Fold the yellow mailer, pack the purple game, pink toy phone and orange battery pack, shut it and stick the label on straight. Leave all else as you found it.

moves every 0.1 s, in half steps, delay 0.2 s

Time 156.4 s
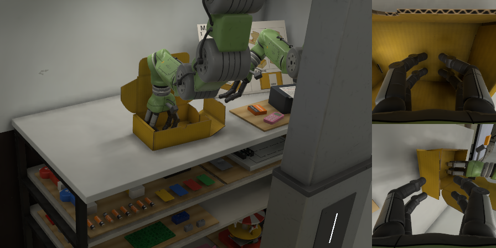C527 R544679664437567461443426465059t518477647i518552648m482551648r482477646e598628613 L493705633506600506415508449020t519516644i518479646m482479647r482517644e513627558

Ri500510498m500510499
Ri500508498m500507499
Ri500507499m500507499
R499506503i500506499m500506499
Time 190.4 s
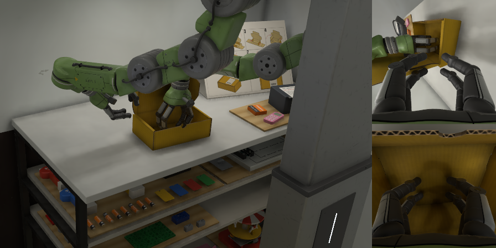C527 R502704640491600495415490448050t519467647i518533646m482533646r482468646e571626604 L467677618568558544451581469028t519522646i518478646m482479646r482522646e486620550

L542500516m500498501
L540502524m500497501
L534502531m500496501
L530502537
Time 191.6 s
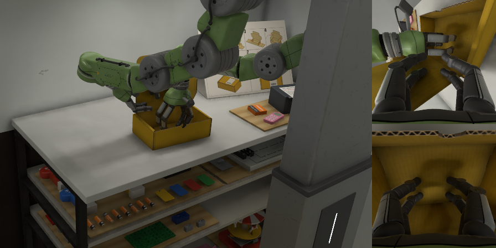C527 R502704640491599495415490448050t518467647i518533646m482533646r482467647e572626604 L481677637569557544451582470028t519522646i518478646m482477647r482522646e490620558

Rt499496501 L509500476m500501500
L520500442
L511502424m500503499
Rr500493502 L496502425498500501500
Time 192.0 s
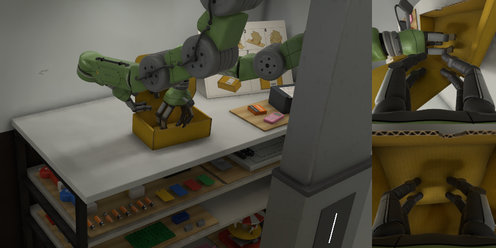C527 R502704640491599495415490448050t518467647i518533646m482533646r482467647e572626604 L482677632569558544451581469028t519522646i518478646m482476647r482522646e494622553

Rt500496501 L494502434493502510500
L498502444487502519500
R509528496 L503502450482500524500
L503500454484500523500
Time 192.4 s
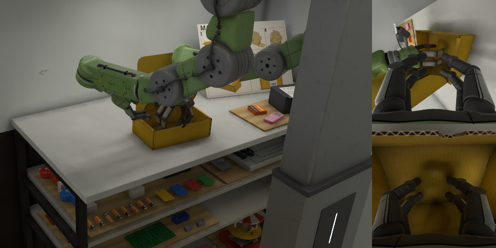C527 R502704640491599495415490448050t518467647i518533646m482533646r482467647e572626604 L481677617564565541445576466028t519522646i518478646m482478646r482522646e501625544

L503500472491502513500
L501502493495502504500
hold
hold
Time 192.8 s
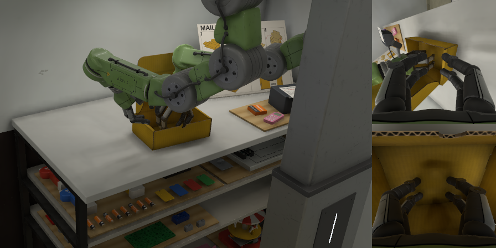C527 R502704640491599495415490448050t518467646i518533646m482533646r482467646e572626604 L482678610556575536437567460028t519522646i518478646m482478646r482522646e506625540

R509530496
R509528496
Rt501497501
L498502505
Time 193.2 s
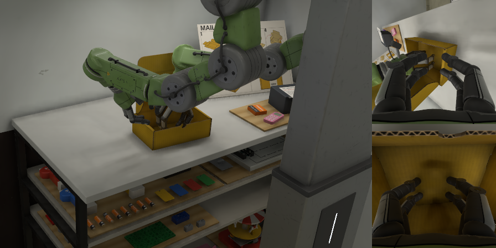C527 R502704640491599495415490448050t518467646i518533646m482533646r482467646e572626604 L481678610556575536437567460028t519522646i518478646m482478646r482522646e506625540

hold
hold
hold
R511508495t500490501i500506500m500506500r500486501 L470502478498498510500t500506500i500494500m500494500r500506500
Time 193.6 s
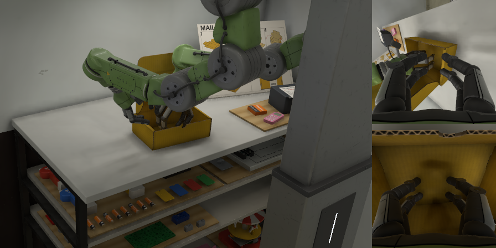C527 R502704640491599495415490448050t519467646i518533646m482533646r482467646e572626604 L481678610556575536437567460028t519522646i518478646m482478646r482522646e506625540

R511490495t500483500i500512500m500512500r500479500 L439504453494494520500t500512500i500488500m500488500r500512500
R507468497t500480499i500513500m500513500r500475499 L425502438494494525500t500514500i500485500m500485500r500515500
R505450497499500503500t500492500r500486499 L423502432493494528500
R512434497503500497500t500501500r500501499 L420502431493494528500
